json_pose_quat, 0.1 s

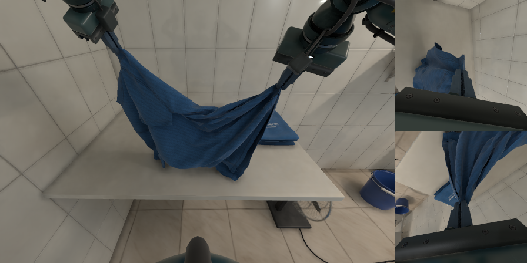R 494 -226 1204, 56 -5 -82, 40 89 22, 3. L 594 239 1275, 66 4 -75, 71 -36 60, 4. Base. Head 0 36. Camera 117 0 1321, 81 0 -59, 0 -100 0
{"right": {"position": [0.494, -0.226, 1.204], "rotation": [0.293, 0.230, 0.927, 0.044], "gripper": 0.003}, "left": {"position": [0.594, 0.239, 1.275], "rotation": [0.185, 0.768, 0.536, 0.298], "gripper": 0.004}, "base": [0.000, 0.000, 0.000], "head": [0.002, 0.629]}

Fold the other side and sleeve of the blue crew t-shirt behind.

{"right": {"position": [0.500, -0.229, 1.222], "rotation": [0.314, 0.180, 0.932, 0.032], "gripper": 0.000}, "left": {"position": [0.590, 0.252, 1.284], "rotation": [0.191, 0.756, 0.545, 0.309], "gripper": 0.001}, "head": [0.003, 0.629]}
